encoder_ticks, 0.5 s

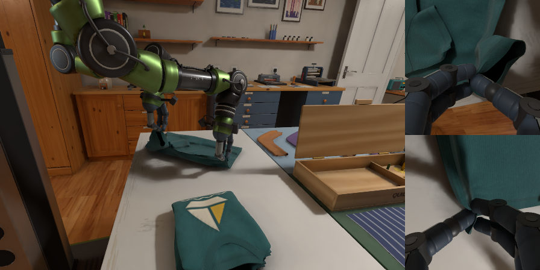R joints -15 18 64 -15 -106 -34, 536 -111 48, 13 16 -98, 65 73 21, 0, tips 0 -7 143, 12 6 145, -12 7 145. L joints -33 -9 107 25 -100 90, 346 38 112, 15 21 -97, -59 -77 -26, 0, tips 0 7 142, 12 -5 144, -12 -6 145. Torso joints 768. Base. Camera 283 -655 362, 29 88 -37, 95 -30 3
1877,2255,2777,1873,844,1657,0,0,-7,143,12,6,145,-12,7,145,1675,1946,3271,2338,912,3066,0,0,7,142,12,-5,144,-12,-6,145,768,0,0,2048

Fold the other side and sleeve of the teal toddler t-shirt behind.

1868,2278,2748,1882,855,1670,0,0,2,139,12,0,142,-12,1,142,1760,1969,3255,2313,834,2901,0,0,-1,139,12,2,141,-12,0,142,768,0,0,2048
